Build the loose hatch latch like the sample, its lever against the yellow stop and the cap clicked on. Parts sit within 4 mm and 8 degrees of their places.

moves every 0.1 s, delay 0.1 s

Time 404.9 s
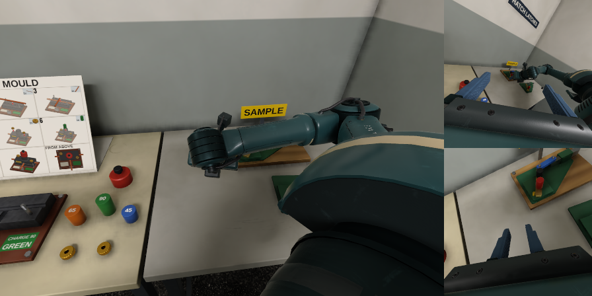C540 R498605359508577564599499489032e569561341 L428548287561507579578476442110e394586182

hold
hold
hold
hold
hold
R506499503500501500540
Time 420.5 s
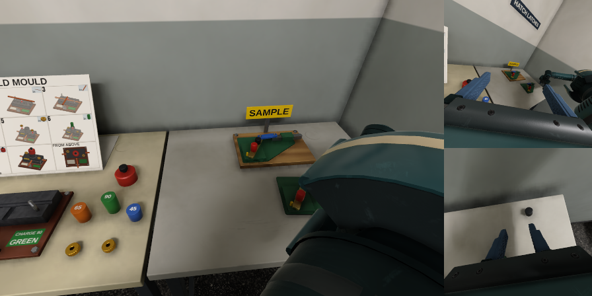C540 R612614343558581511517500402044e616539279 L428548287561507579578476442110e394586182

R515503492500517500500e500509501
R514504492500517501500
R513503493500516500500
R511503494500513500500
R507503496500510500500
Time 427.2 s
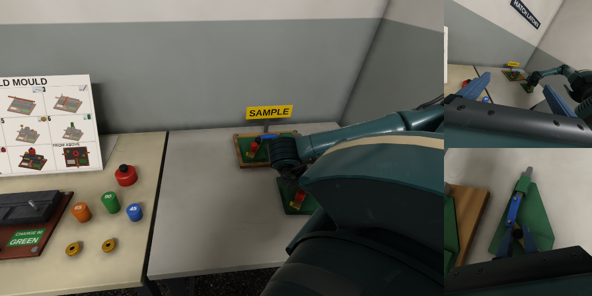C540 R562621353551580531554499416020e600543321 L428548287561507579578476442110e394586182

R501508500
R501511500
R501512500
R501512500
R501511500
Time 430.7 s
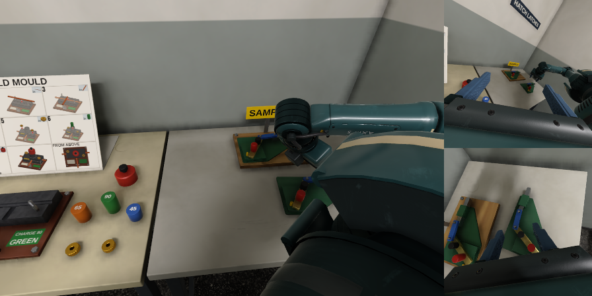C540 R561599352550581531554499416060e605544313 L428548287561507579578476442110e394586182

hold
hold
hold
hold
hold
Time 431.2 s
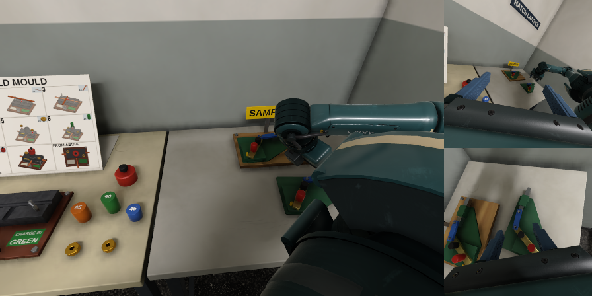C540 R561599352550580531554499416060e605544314 L428548287561507579578476442110e394586182

hold
hold
hold
hold
hold
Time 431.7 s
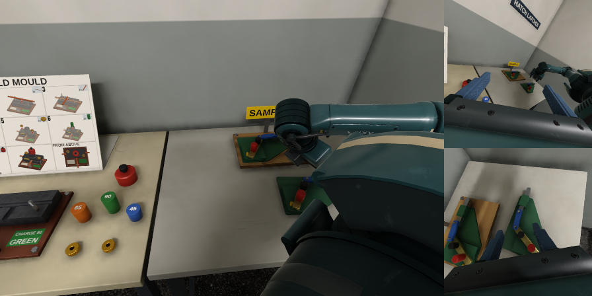C540 R561599352550580531554499416060e605544314 L428548287561507579578476442110e394586182

done
